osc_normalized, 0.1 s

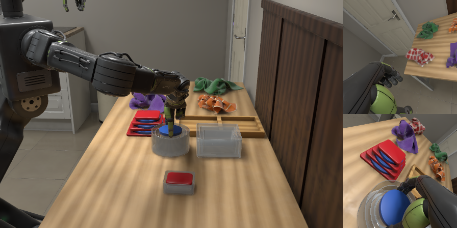R 395 -353 82, -1 0 -100, 59 81 -1, 76, tips 15 1 125, 24 92 125, 6 93 126, -10 42 56, -22 42 51. L 398 370 446, 0 0 -100, -100 0 0, 55, tips 15 -12 124, 21 -82 126, 4 -82 125, -12 -83 122, -27 -84 109. Base. Camera -322 -1259 591, 58 73 -37, 78 -62 0

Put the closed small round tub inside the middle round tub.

[0.000, 0.002, -0.001, 0.000, 0.000, 0.000, -0.28, 0.001, -0.035, -0.002, 0.002, 0.017, -0.001, 0.000, 0.017, 0.002, 0.000, 0.000, 0.000, 0.000, 0.000, 0.000, 0.000, 0.000, 0.000, 0.000, 0.000, 0.000, -0.14, 0.000, 0.000, 0.000, 0.000, 0.000, 0.000, 0.000, 0.000, 0.000, 0.000, 0.000, 0.000, 0.000, 0.000, 0.000, 0.000, 0.000, 0.000]
